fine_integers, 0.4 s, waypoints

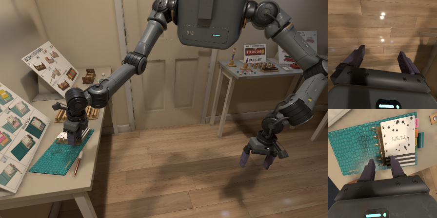R 669 -373 822, 9 -28 -96, -95 -33 0, 44. L 413 355 746, 15 -5 -99, 42 -90 11, 94. Base. Camera 1033 215 1361, -76 -35 -55, -42 91 1
66940,-37345,82165,23991,-17090,3588,4403,41257,35539,74609,29780,6650,2055,9400,0,0,0

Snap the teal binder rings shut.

66577,-37514,82165,23990,-17097,3610,1403,41291,35521,74640,29777,6647,2056,9400,-1,3,3
